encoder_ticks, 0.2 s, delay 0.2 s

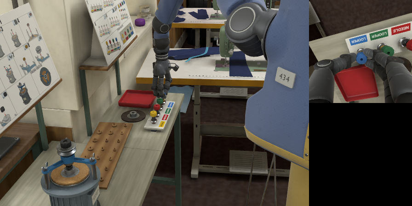R joints 39 130 -118 104 -18 16 47, -114 -899 80, -1 0 -100, 94 33 -1, 17, tips 0 -20 176, 15 16 178, -15 22 177. Torso joints 745. Base. Camera 1063 538 936, -55 -71 -44, -78 63 -4
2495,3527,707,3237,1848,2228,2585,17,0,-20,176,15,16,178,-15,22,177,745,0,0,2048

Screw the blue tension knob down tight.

2607,3563,716,3229,1726,2209,3074,2,0,0,167,15,-1,171,-15,4,171,745,0,0,2048
